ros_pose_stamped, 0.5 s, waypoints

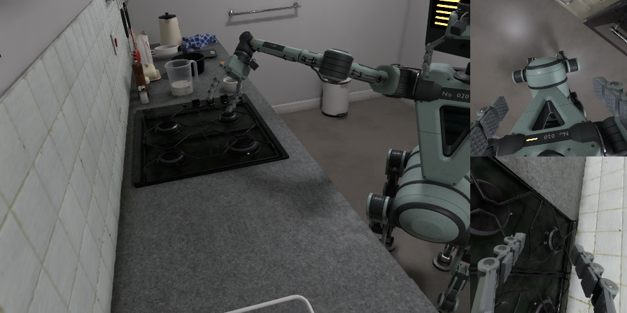R 499 -694 155, 80 -3 -61, 51 -51 69, 70. L 329 -51 261, 0 0 -100, 0 -100 0, 116. Camera 1359 -59 614, -69 -48 -54, -53 85 -7
right_pose: {position: {x: 0.4988, y: -0.6935, z: 0.1547}, orientation: {x: 0.781, y: 0.438, z: 0.379, w: 0.231}}
right_gripper: {position: 0.0697}
left_pose: {position: {x: 0.3292, y: -0.0508, z: 0.2612}, orientation: {x: 1.000, y: 0.000, z: -0.001, w: 0.000}}
left_gripper: {position: 0.1160}

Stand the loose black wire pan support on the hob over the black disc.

right_pose: {position: {x: 0.4975, y: -0.6934, z: 0.1574}, orientation: {x: 0.782, y: 0.438, z: 0.379, w: 0.231}}
left_pose: {position: {x: 0.3294, y: -0.0506, z: 0.2610}, orientation: {x: 1.000, y: 0.000, z: 0.000, w: 0.000}}
